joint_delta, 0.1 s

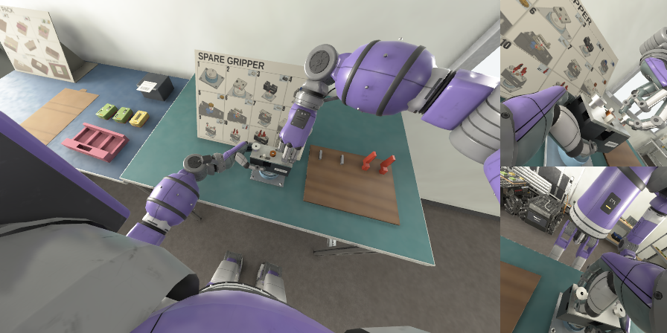R joints 91 20 -96 79 119 -90 -109, 376 -30 992, 0 1 -100, -97 25 1, 22, tips 15 28 124, 24 65 125, 6 64 125, -10 40 66. L joints 2 15 -6 96 97 -47 -5, 380 47 920, -3 -98 -19, -100 4 0, 50, tips 16 -14 124, 22 -78 126, 5 -79 125, -12 -79 121. Torso joints 525. Base. Head 15 61. Camera 85 18 1402, 47 12 -88, 26 -97 0

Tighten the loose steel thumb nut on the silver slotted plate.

R513496483501507506501481t502519494i499493497m499493496r500500498 L501501500501499500500485t499463490i499521496m500511498r500506499 T499 B500500500
